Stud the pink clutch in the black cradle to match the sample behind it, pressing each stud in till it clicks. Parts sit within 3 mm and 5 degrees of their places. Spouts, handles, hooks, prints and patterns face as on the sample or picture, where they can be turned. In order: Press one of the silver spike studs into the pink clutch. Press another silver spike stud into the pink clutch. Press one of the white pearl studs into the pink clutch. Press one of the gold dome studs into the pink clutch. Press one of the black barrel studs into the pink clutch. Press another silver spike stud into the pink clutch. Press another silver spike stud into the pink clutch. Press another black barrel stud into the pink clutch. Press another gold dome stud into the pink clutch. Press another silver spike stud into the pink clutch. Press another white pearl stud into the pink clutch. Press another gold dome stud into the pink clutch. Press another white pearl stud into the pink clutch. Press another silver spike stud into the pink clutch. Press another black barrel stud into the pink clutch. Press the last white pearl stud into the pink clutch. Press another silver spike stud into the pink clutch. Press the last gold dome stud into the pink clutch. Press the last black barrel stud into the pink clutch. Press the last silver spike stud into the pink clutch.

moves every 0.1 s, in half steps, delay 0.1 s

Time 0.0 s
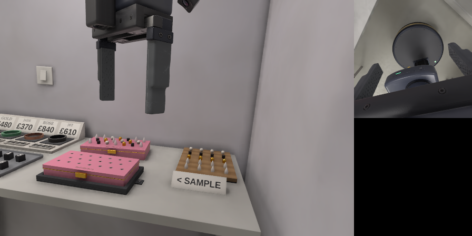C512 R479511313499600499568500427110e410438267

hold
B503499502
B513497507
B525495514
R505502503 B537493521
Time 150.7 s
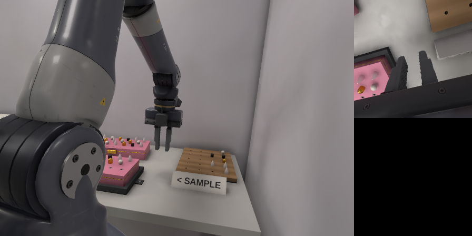C512 R490558400499600500599501483022e467444339

R601508532
R600506530
R600506530
R597512530
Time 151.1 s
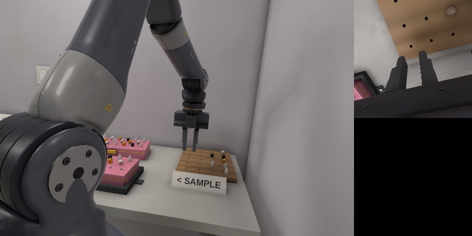C512 R512560407499600500599501483022e478450347

R593524530
R576532523
R548534513
R523526506
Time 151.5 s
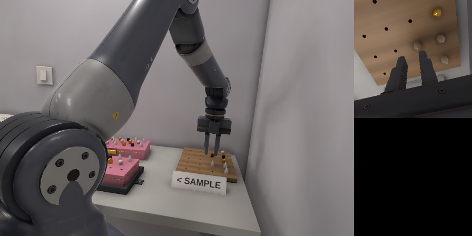C512 R530566413499600500599501483022e490459355

hold
hold
hold
hold
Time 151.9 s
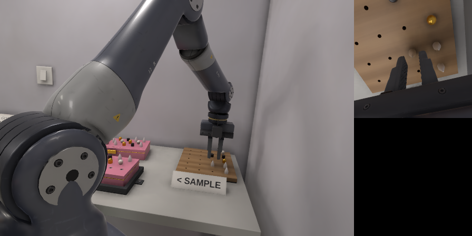C512 R532568414500600500599500483022e492461357

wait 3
R498498496
hold
R499498498
hold
R499502498
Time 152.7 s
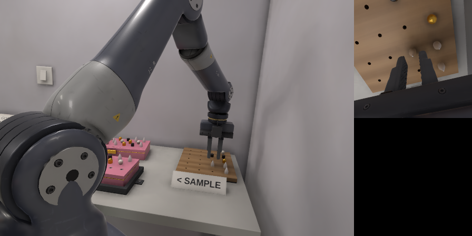C512 R532568414500600500599500483022e492461357

R499514498
R500528500
R500532500
R499526498
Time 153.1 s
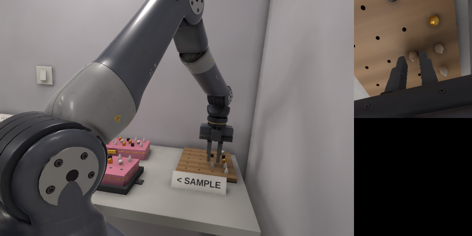C512 R532573414500600500599500483022e493463358

R499512498
hold
hold
R499498498500500500478
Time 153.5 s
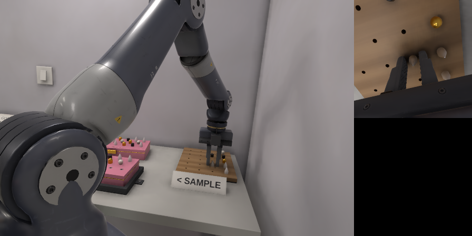C512 R532575414500600500599500483022e494464360

hold
hold
hold
hold
